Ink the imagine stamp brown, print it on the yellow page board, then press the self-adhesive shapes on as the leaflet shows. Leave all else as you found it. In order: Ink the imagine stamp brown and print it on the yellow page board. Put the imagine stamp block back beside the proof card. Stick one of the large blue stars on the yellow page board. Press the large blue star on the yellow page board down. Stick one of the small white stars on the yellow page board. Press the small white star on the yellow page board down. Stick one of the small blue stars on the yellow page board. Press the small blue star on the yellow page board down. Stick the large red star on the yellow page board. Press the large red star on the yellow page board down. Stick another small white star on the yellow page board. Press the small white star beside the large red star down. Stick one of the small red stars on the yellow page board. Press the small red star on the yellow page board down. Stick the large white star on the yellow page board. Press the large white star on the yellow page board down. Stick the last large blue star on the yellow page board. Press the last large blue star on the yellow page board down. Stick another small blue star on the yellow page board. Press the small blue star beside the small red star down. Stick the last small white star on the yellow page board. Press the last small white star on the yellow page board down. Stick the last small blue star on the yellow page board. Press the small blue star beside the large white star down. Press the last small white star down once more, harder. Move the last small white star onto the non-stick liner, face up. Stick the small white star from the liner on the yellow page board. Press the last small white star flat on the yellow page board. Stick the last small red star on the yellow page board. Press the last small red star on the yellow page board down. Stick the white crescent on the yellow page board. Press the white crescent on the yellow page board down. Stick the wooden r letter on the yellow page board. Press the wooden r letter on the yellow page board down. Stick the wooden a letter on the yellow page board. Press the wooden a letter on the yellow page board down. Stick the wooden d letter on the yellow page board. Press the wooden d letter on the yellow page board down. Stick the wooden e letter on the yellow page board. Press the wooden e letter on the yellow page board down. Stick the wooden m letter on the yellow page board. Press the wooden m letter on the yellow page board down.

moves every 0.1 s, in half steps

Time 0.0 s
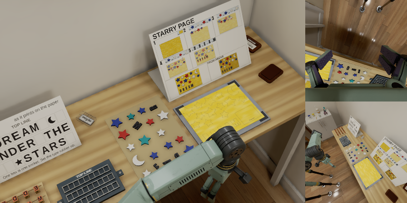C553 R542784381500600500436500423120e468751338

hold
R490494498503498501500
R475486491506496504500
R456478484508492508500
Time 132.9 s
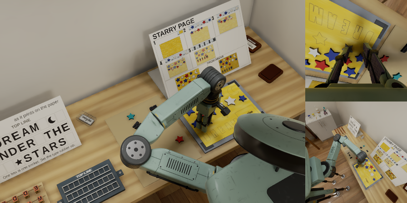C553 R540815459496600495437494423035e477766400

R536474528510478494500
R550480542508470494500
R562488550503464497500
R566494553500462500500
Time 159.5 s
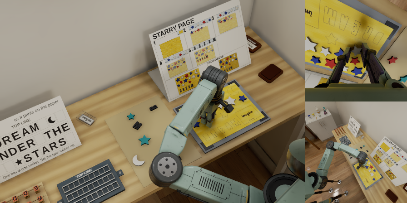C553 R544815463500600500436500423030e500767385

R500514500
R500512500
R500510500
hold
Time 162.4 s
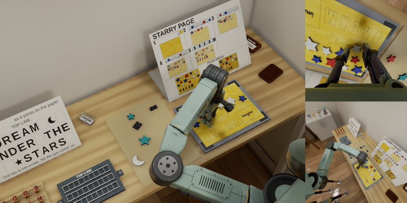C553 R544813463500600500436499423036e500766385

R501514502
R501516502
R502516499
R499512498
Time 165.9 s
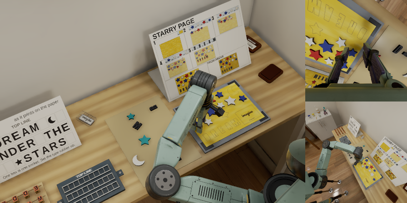C553 R533811455500600500448500415039e498766374

R451496477500468500500
R451498475500468500500
R450502473500468500500
R452504474500470500500
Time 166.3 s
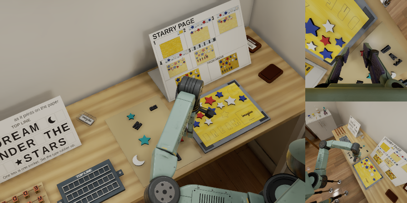C553 R522811449500600501470501405039e497765364

R457506479498472501500
R464508482498476501500
R475510487500484500500
R484512492500490500500
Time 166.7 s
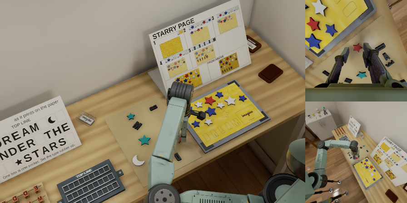C553 R515813446500600500485500401039e497766359

R491508495
R497502499
hold
hold
R501510502
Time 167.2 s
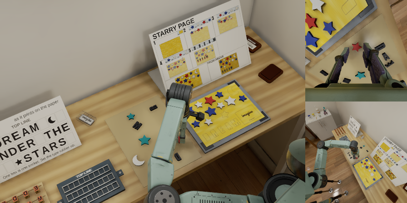C553 R514814446500600500486500401039e497766358

R501520502
R500524500
R499522498
R500516500
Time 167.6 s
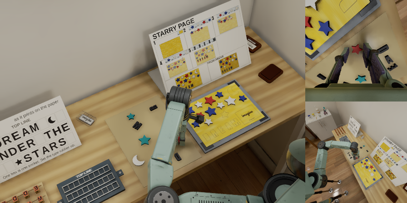C553 R514819446500600500486500401039e496768358

R500510500
hold
hold
hold
R500500500500500500480
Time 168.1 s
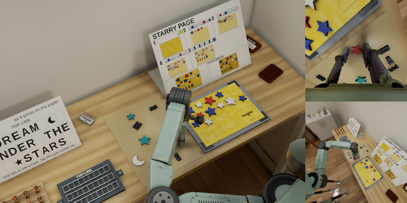C553 R514819446500600500486500401039e496769358

hold
hold
hold
hold
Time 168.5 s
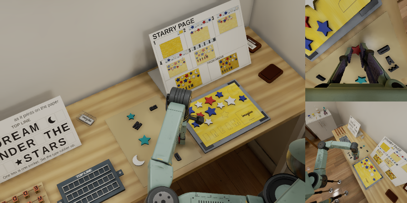C553 R514819446500600500486500401022e496769358

hold
R500494500
R500482500500500500495
R509472507500502500500
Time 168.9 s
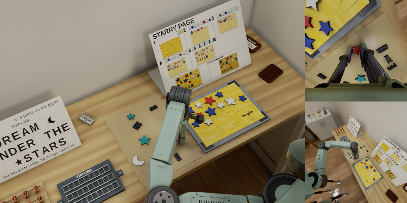C553 R514818446500600500486500401022e496768358

R526464515500506500500
R546464526500512500500
R563470536500518500500
R575480544500520500500
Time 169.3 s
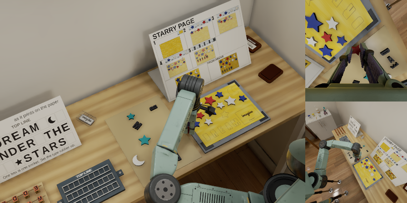C553 R525810452500600500476500403022e497764366

R578488547500520500500
R578492547500520500500
R578498547500522500500
R578502545501522497500
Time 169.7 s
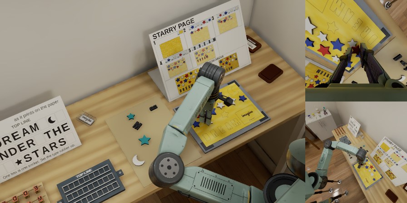C553 R543809462500600500460499408022e501761382

R580506546501522497500
R574510543500518500500
R561514537500516500500
R546518526502512499500
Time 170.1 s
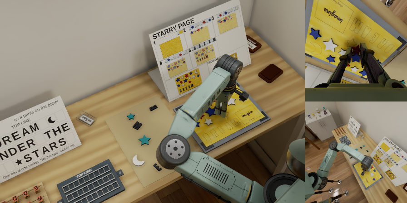C553 R557811470500600499450499414022e506761397

R529520516502508499500
R514514507
R505508502
hold
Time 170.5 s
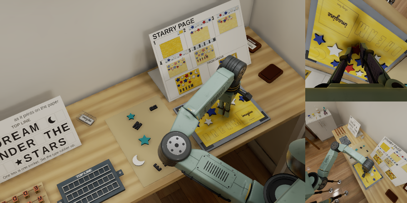C553 R561814472500600500447500415022e507763400

R500500500
hold
R500502500
R499508503
R499514503
R501516502
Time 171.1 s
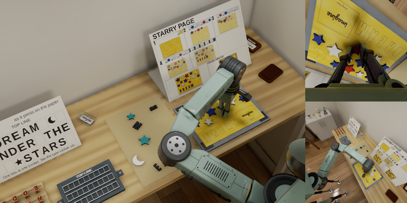C553 R561815473500600500447500415022e507764401

R500514500
R500510500
hold
R500502500
hold
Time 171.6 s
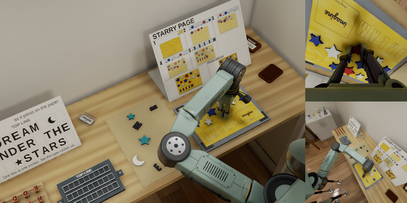C553 R561817473500600500447500415022e507765401

hold
R500502500500500500520
hold
hold
hold
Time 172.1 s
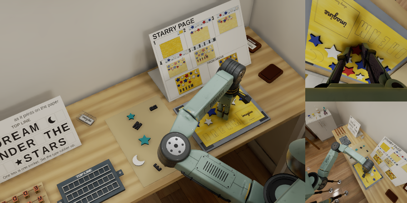C553 R561818473500600500447500415034e507765401

hold
hold
R500494500
R500482500
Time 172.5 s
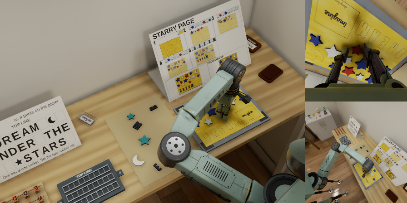C553 R561817473500600500447500415042e507765401

R493480488496500502500
R480490467490500506500
R476504464490500506500
R488512481
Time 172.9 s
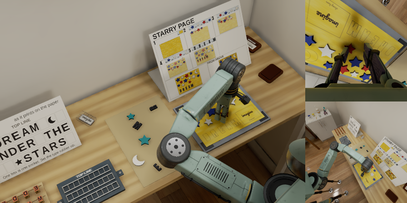C553 R557815468497600495447494416042e506762398

R498512494498500501500
hold
hold
R500496500
